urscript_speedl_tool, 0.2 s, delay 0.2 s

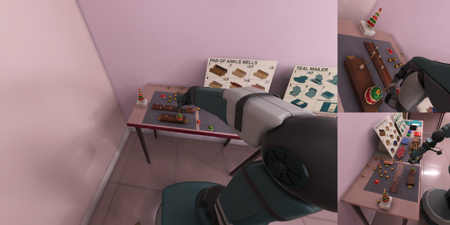R 75 477 495, 6 99 9, -29 -7 95, 0, tips 18 35 106, 19 56 108, 6 43 67. Base. Camera 579, 0 71 70, 100 0 0

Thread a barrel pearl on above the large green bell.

speedl(in_tool([0.011, -0.011, 0.114, 0.00, 0.00, 0.00]), a=5)
rq_move(255)
set_thumb([0.000, 0.000, 0.000])
set_index([0.000, 0.000, 0.000])
set_middle([0.000, 0.000, 0.000])
set_base([0.000, 0.000, 0.00])
